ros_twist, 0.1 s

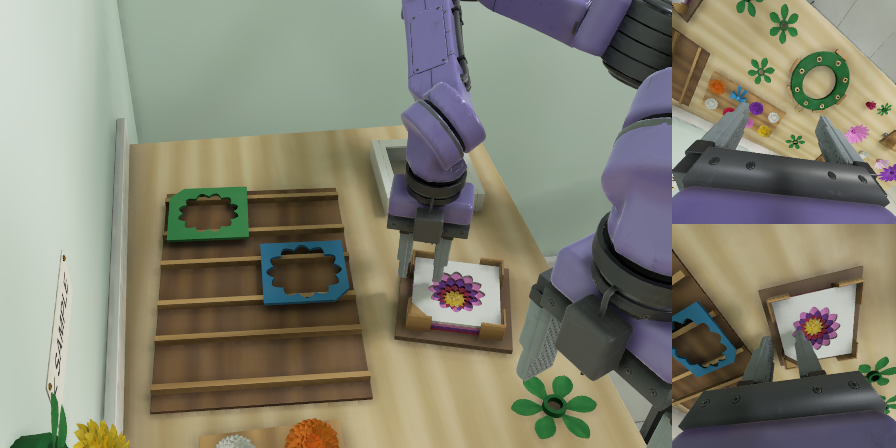R 387 -258 59, 0 0 -100, -74 67 0, 32. L 561 107 314, 0 0 -100, 0 100 0, 94. Base. Camera 890 269 747, -43 -62 -66, -84 55 4

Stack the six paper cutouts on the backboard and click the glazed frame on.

right_twist: {linear: {x: 0.100, y: -0.220, z: 0.039}, angular: {x: 0.01, y: -0.01, z: -0.93}}
right_gripper: {position: 0.030}
left_twist: {linear: {x: 0.000, y: 0.000, z: 0.000}, angular: {x: 0.00, y: 0.00, z: 0.00}}
left_gripper: {position: 0.094}
cmd_vel: {linear: {x: 0.000, y: 0.000}, angular: {z: 0.00}}
